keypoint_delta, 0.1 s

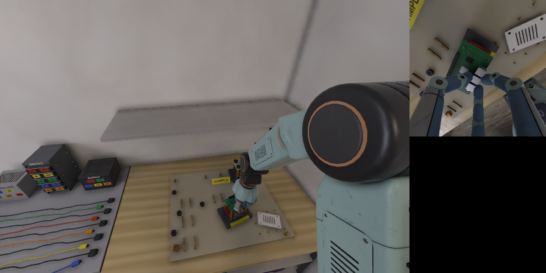R 148 607 390, -3 100 7, 39 8 -92, 15, tips 0 -19 146, 11 8 144, -12 9 144. Base. Camera 734, 0 56 83, 100 0 0

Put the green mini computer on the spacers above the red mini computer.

R500506500506501486494499514t500508497i495495497m505494497 B500500500
